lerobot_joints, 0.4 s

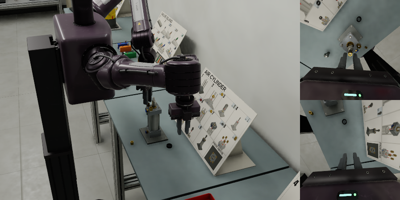R joints 118 57 -126 130 -71 3 76, 362 -229 171, 0 0 -100, 99 -12 0, 19. L joints 130 5 -125 129 -42 14 -22, 300 18 179, -1 0 -100, -76 -65 1, 19. Torso joints 826. Base. Camera -108 -1211 966, 28 81 -52, 95 -32 0
{"right_j1.pos": 117.7, "right_j2.pos": 57.1, "right_j3.pos": -126.3, "right_j4.pos": 130.0, "right_j5.pos": -71.0, "right_j6.pos": 3.0, "right_j7.pos": 75.6, "right_grip.pos": 17, "left_j1.pos": 129.9, "left_j2.pos": 4.7, "left_j3.pos": -125.1, "left_j4.pos": 129.3, "left_j5.pos": -42.5, "left_j6.pos": 14.0, "left_j7.pos": -21.7, "left_grip.pos": 18, "t1.pos": 825.8, "forward.pos": 0.0, "left.pos": 0.0, "turn_left.pos": 0.0}

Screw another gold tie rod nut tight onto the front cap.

{"right_j1.pos": 112.8, "right_j2.pos": 43.9, "right_j3.pos": -122.1, "right_j4.pos": 138.8, "right_j5.pos": -67.4, "right_j6.pos": -1.0, "right_j7.pos": 78.4, "right_grip.pos": 25, "left_j1.pos": 130.9, "left_j2.pos": 14.2, "left_j3.pos": -129.5, "left_j4.pos": 127.2, "left_j5.pos": -45.5, "left_j6.pos": 16.8, "left_j7.pos": -15.3, "left_grip.pos": 25, "t1.pos": 826.2, "forward.pos": -0.1, "left.pos": 0.0, "turn_left.pos": 0.0}
